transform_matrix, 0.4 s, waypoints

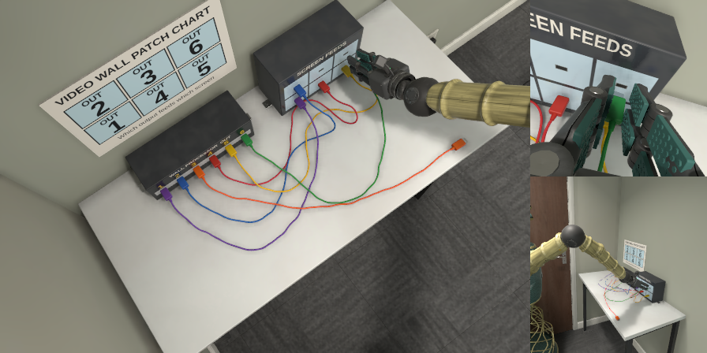R 940 -442 139, 88 4 -48, 5 -100 0, 19. Base. Camera 478 51 1185, 31 -11 -94, -54 -84 -8
matrix: 0.479 0.050 0.876 0.940 0.025 -0.999 0.044 -0.442 0.877 0.001 -0.480 0.139; gripper: 0.019
base: 0.000 0.000 0.000

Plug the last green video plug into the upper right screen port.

matrix: 0.480 0.062 0.875 0.951 0.029 -0.998 0.055 -0.444 0.877 -0.001 -0.481 0.140; gripper: 0.000
